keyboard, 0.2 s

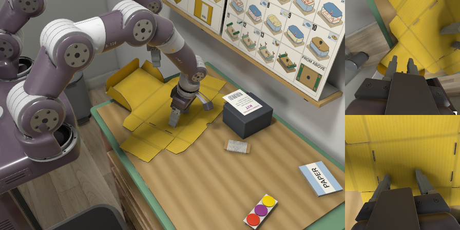R -25 787 873, -24 96 14, 51 0 86, 71. L -97 666 1041, -2 100 6, -1 6 -100, 30. Base. Camera 814, -4 67 74, 100 6 0

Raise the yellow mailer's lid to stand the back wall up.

L> a24 r5 w3 k2 q10 l1 z7
